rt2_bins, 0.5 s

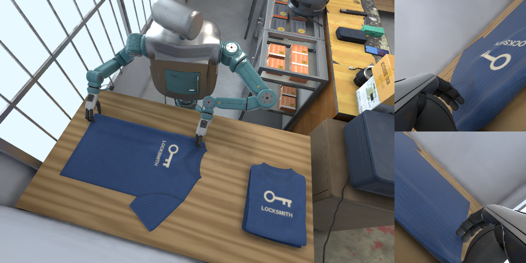R 364 -480 26, 25 -4 -97, 96 -14 26, 54, tips 15 12 124, 21 81 125, 4 80 125. L 455 129 26, 26 -4 -97, -96 14 -26, 55, tips 15 -11 124, 21 -82 125, 4 -81 125. Base. Camera 970 125 1045, -49 -1 -87, -9 99 4

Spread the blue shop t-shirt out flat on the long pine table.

0 127 128 130 128 128 128 111 128 129 128 128 128 128 128 128 128 127 128 130 128 128 128 109 128 128 129 128 128 128 128 128 128 128 128 128
